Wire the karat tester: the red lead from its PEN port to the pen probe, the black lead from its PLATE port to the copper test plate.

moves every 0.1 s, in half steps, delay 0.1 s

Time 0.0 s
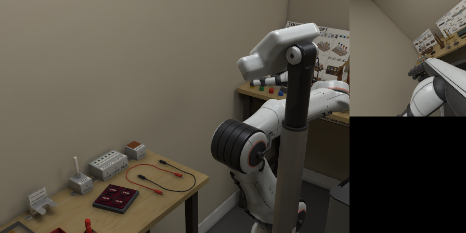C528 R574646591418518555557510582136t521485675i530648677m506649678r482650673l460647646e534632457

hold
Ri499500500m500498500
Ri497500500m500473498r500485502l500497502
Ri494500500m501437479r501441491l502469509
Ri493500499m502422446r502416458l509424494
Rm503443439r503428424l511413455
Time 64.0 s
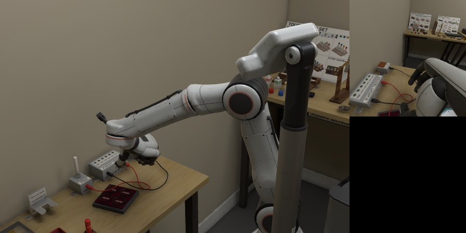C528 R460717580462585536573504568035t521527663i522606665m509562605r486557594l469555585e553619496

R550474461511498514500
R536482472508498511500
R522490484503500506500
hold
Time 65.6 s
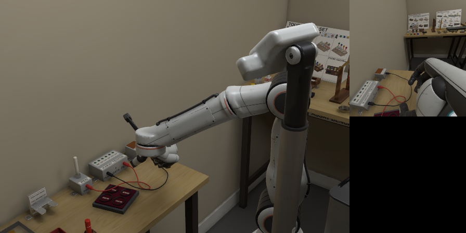C528 R470712572451577542572508569035t521527663i522606665m509562605r486557594l469555585e568617491

done
